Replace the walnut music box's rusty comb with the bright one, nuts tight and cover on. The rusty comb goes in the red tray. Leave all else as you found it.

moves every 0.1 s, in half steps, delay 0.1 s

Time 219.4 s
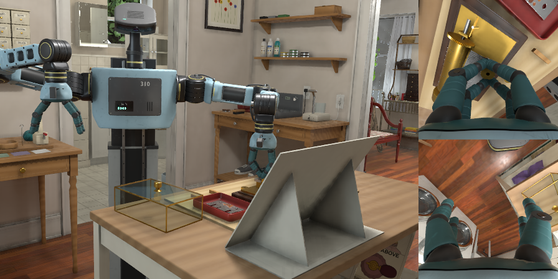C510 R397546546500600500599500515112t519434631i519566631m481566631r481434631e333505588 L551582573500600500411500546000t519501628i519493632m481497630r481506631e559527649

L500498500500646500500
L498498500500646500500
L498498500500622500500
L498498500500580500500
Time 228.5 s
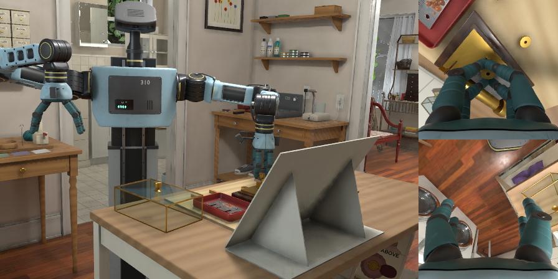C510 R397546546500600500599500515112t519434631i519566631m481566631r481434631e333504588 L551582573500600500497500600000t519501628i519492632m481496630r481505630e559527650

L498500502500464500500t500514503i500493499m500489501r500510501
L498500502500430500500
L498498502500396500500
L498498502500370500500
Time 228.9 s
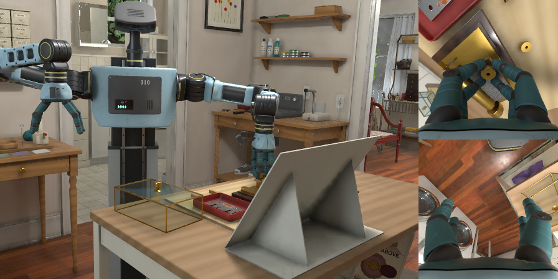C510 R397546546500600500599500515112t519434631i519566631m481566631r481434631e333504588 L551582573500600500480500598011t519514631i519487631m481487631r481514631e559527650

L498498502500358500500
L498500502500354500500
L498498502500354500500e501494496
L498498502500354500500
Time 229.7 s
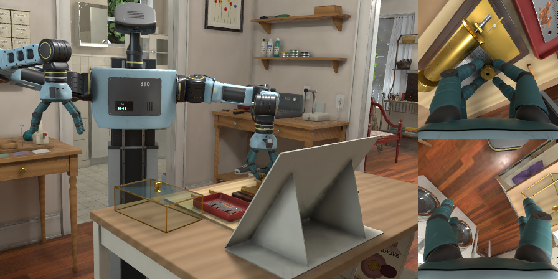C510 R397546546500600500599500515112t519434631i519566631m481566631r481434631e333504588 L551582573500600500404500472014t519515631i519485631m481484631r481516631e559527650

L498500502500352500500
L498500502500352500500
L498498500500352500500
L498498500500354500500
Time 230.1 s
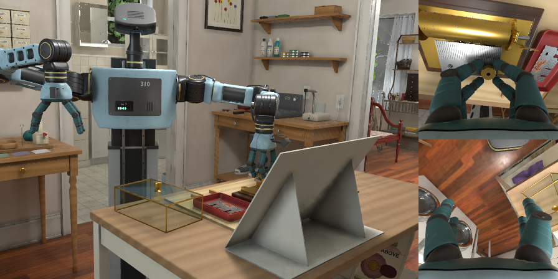C510 R397546546500600500599500515112t519434631i519566631m481566631r481434631e333504588 L551582573500600500446500416014t519515631i519485631m481484631r481516631e559528650

L498498502500354500500
L498500502500354500500
L498498502500354500500
L498498502500354500500
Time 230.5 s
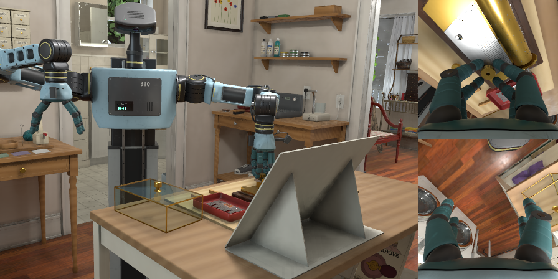C510 R397546546500600500599500515112t519434631i519566631m481566631r481434631e333504588 L551582573500600500523500403014t519515631i519485631m481484631r481516631e559528650

L498498502500354500500e499494496
L498500502500354500500
L500500502500352500500
L500498502500352502500
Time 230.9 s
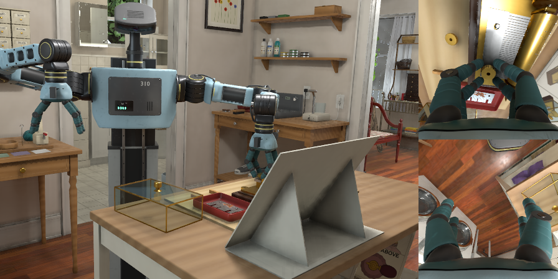C510 R397546546500600500599500515112t519434631i519566631m481566631r481434631e333504588 L551582573500600500587500450014t519515631i519485631m481484631r481516631e559528650

L500498500500352502500
L498498500500354502500
L498500502500354500500
L498498502500354500500
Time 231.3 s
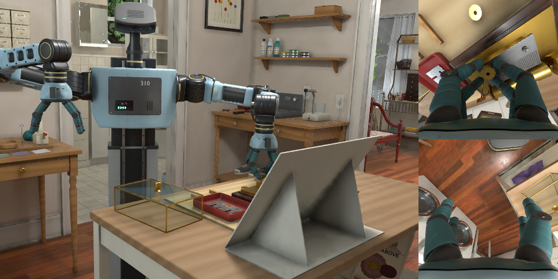C510 R397546546500600500599500515112t519434631i519566631m481566631r481434631e333504588 L551582573500600500596500529014t519515631i519485631m481484631r481516631e559528649

L498498502500360500500
L498498502500398500500
L498500502500442500500
hold
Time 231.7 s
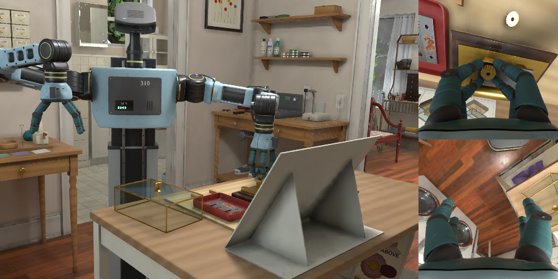C510 R397546546500600500599500515112t519434631i519566631m481566631r481434631e333504588 L551582573500600500550500587014t519515631i519485631m481484631r481516631e558529649

hold
hold
hold
Lt500494500i500504500m500505500r500494500
hold
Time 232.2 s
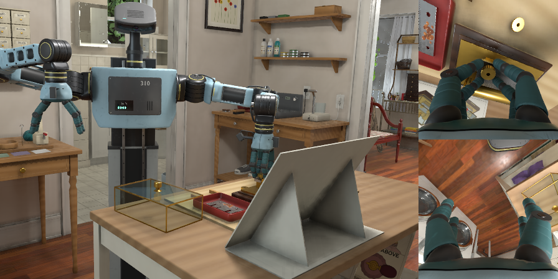C510 R397546546500600500599500515112t519434631i519566631m481566631r481434631e333504588 L551582573500600500541500591014t519515631i519485631m481484631r481516631e558529649

Lt500494500i500504500r500494500
Lt500494500i500505500m500505500r500494500
Lt500494500m500505500r500494500
Li500505500r500495500
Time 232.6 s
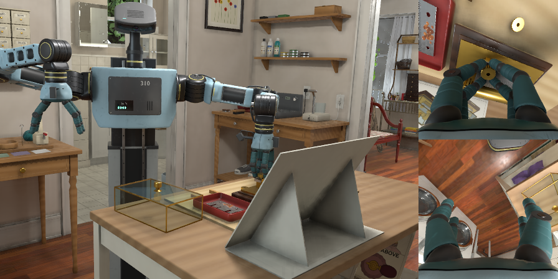C510 R397546546500600500599500515112t519434631i519566631m481566631r481434631e333504588 L551582573500600500541500591001t519507631i519490631m481490631r481508631e558529649

L498498500500508500500i500505500m500505500
L498498500500524500500t500493496i500510496m500509496r500489495
L498498500500554500500t500482489i500526484m500526484r500473483
L498498502500590500500t500474482i500536472m500536472r500462470
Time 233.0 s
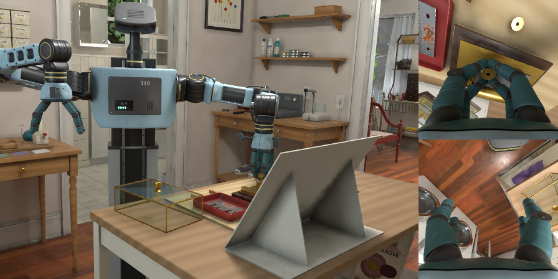C510 R397546546500600500599500515112t519434631i519566631m481566631r481434631e333504588 L551582573500600500545500589000t519505632i519492632m481493631r481506632e558529649

L498498502500620500500t500475483i500535472m500536471r500462469
L498498502500638500500t499473481i500538467m500538467r500459464
L498498500500644500500t499470477i500541461m500541461r500456457
L498498500500646500500t499468474i500544455m500543456r500454452e500496500
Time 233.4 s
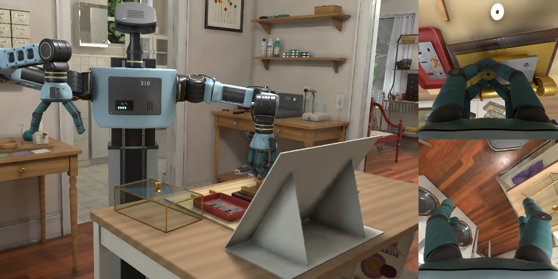C510 R397546546500600500599500515112t519434631i519566631m481566631r481434631e333504588 L551582573500600500586500551000t519502630i519494630m481495630r481505631e558529649

L498498500500646500500
L498498502498648500500t500471476
L498498502500648498500t500472477i500545454
L498498502500648498500r500454451
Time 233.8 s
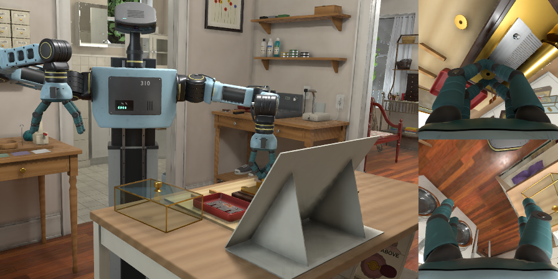C510 R397546546500600500599500515112t519434631i519566631m481566631r481434631e333504588 L551582573500600500596500473000t519499628i519493631m481496630r481505631e558528649

L498498502500646498500i500545453
L498498502500646500500
L498498502500648500500
L498498502500648500500
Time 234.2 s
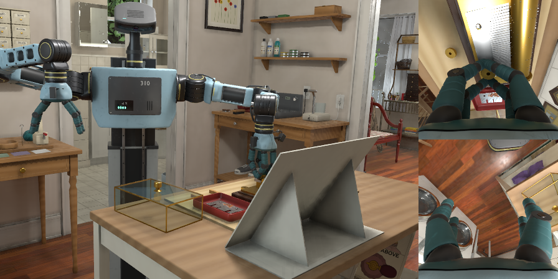C510 R397546546500600500599500515112t519434631i519566631m481566631r481434631e333504588 L551582573500600500547500412000t519498627i519492632m481496630r481504631e558528649

L498498500500648500500e500496500
L498498500500648500500t499473478i500547452
L498498502498646500500
L498500502498646500500
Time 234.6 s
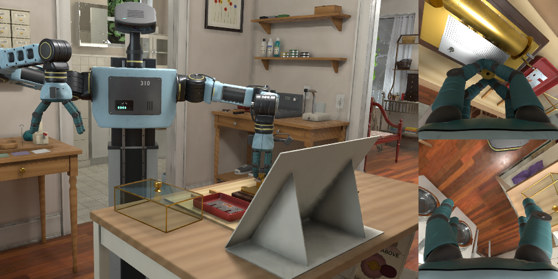C510 R397546546500600500599500515112t519434631i519566631m481566631r481434631e333504588 L550582573500600500468500405000t520498627i519491632m481496630r481504631e558528649

L498500502500646500500
L498500502500648500500
L498498500500648500500
L498498500500648500500
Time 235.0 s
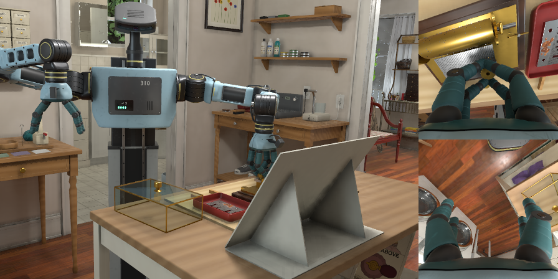C510 R397546546500600500599500515112t519434631i519566631m481566631r481434631e333504588 L551582573500600500409500458000t519498627i519491632m481496630r481504631e558528649

L498498500500648500500e500496500
L498498500500648500500
L498498500500648500500
L498498500500646500500
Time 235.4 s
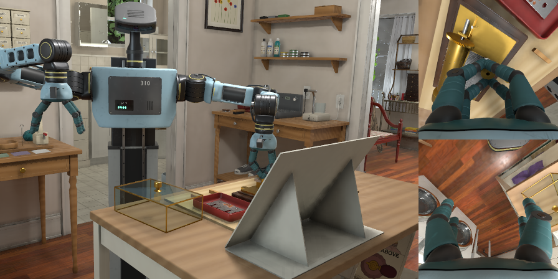C510 R397546546500600500599500515112t519434631i519566631m481566631r481434631e333504587 L551582573500600500412500547000t519498627i519491632m481496630r481504631e559527649

L498498500498646500500
L498498500498646500500
L498498500500624500500
L498498500500580498500
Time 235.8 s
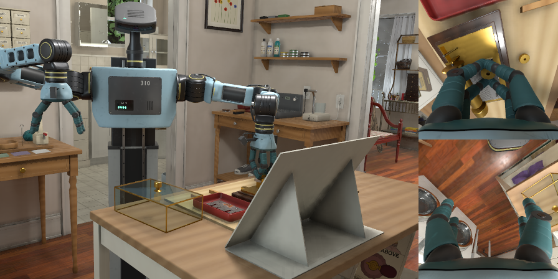C510 R397546546500600500599500515112t519434631i519566631m481566631r481434631e333504587 L551582573500600500464500593000t519498627i519491632m481496630r481504631e559527650

hold
hold
L498498502500504500500
hold
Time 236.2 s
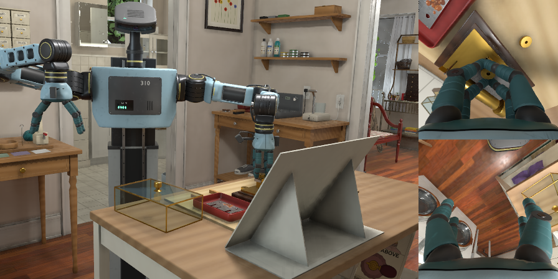C510 R397546546500600500599500515112t519434631i519566631m481566631r481434631e333504588 L551582573500600500498500600000t519498627i519491632m481496630r481504631e559527649

hold
Lt499477483i500544460m500539464r500458460
L498498500500498500500t499479485i500541465m500537469r500461465
L498498500500496500500t499487491i500533476m500528479r500469477
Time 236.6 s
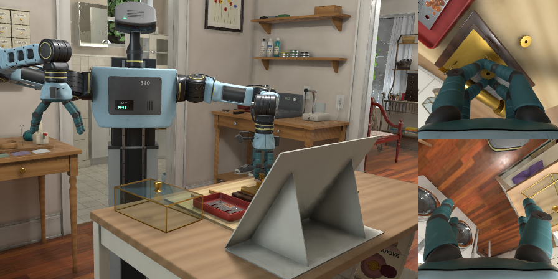C510 R397546546500600500599500515112t519434631i519566631m481566631r481434631e333504588 L551582573500600500498500600000t519498627i519491632m481496630r481504631e559527650

L498498500500492500500t499504500i500513492m500508494r500491493
L498500502500482500500t500515503i500496498m500491500r500509499
L496500503500464500500t500516504i500492500m500490501r500510500
L497498505500430500500t500514504m500491502r500509501
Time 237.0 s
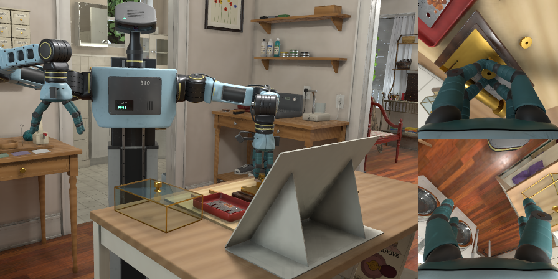C510 R397546546500600500599500515112t519434631i519566631m481566631r481434631e333504588 L551582573500600500494500600000t519502627i519492630m481493629r481506630e558528649

L499498504500396500500r500507501e500498500
L498498502500370500500r500503500
L500500500500358500500t499500500r500501500
L498498500500354500500t500499500
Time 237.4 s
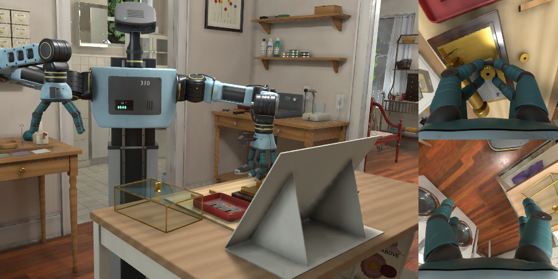C510 R397546547500600500599500515112t519434631i519566631m481566631r481434631e333504588 L550582573500600500449500586014t519516631i519485631m481485631r481516631e559527649

L498498502500354500500
L498498502500354500500
L498500502500354500500
L498500502500354500500e500498500
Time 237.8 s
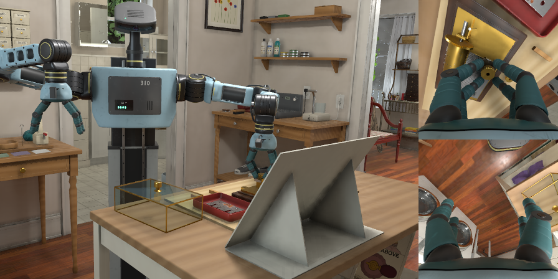C510 R397546546500600500599500515112t519434631i519566631m481566631r481434631e333504588 L550582573500600500403500522014t519515631i519485631m481485631r481516631e558528649

L498498502500354498500
L500498502500352498500
L500498502500352500500
L498498502500352500500
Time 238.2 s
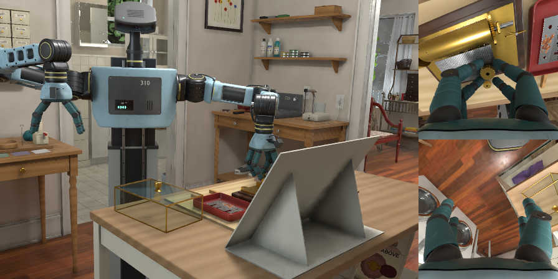C510 R397546546500600500599500515112t519434631i519566631m481566631r481434631e333504588 L550582573500600500417500445014t519515631i519485631m481485631r481516631e558528649

L498498502500354500500
L498500502500354500500
L498498502500354500500
L498498502500354500500e500500500
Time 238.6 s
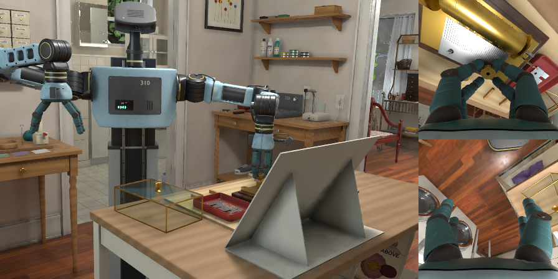C510 R397546546500600500599500515112t519434631i519566631m481566631r481434631e333504588 L551582573500600500493500400014t519515631i519485631m481485631r481516631e558528650

L498498502500354500500
L498500502500354500500
L498498500500352500500
L498498500500352500500
